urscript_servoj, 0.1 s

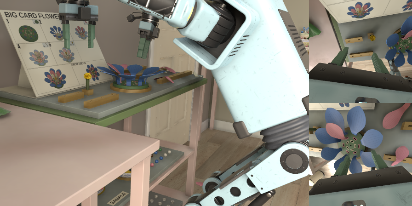R joints 141 25 -99 115 101 -70 73, 431 -16 941, 8 21 -97, 28 -94 -18, 64. L joints 152 55 -108 107 -71 92 28, 484 291 991, 0 0 -100, -36 -93 0, 71. Torso joints 343. Base. Camera -219 1121 1085, 44 -86 -25, -88 -47 5
servoj([2.4601, 0.4296, -1.7196, 2.0061, 1.7686, -1.2280, 1.2771]) # right
rq_move(108) # right
servoj([2.6608, 0.9540, -1.8908, 1.8623, -1.2372, 1.6097, 0.4915]) # left
rq_move(90) # left
set_torso([0.343])
set_base([0.000, 0.000, 0.0000])

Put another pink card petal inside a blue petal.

servoj([2.4407, 0.4927, -1.7306, 1.9593, 1.8903, -1.2780, 1.2411]) # right
set_base([0.000, 0.000, 0.0001])
